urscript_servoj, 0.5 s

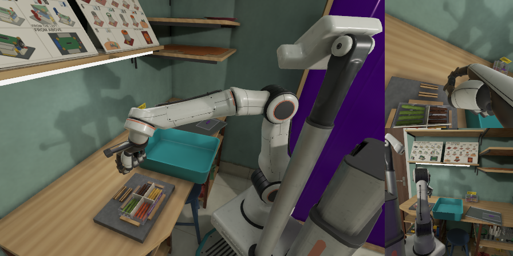R joints -60 5 99 -46 74 40, 382 440 115, -16 -7 -98, 98 14 -17, 0, tips 46 111 134, 41 156 172, 8 57 91, -14 54 84, -31 53 78. Torso joints 316. Base. Camera -177 585 652, 69 -52 -49, -58 -81 4
servoj([-1.0541, 0.0900, 1.7200, -0.8073, 1.2920, 0.6899])
rq_move(255)
set_thumb([0.046, 0.111, 0.134])
set_index([0.041, 0.156, 0.172])
set_middle([0.008, 0.057, 0.091])
set_ring([-0.014, 0.054, 0.084])
set_little([-0.031, 0.053, 0.078])
set_torso([0.316])
set_base([0.000, 0.000, 0.0000])

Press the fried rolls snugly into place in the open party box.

servoj([-1.2056, 0.1894, 1.6565, -1.0633, 1.5998, 1.1887])
set_index([0.041, 0.155, 0.173])
set_ring([-0.014, 0.053, 0.083])
set_little([-0.030, 0.053, 0.078])
set_base([0.000, 0.000, 0.0001])
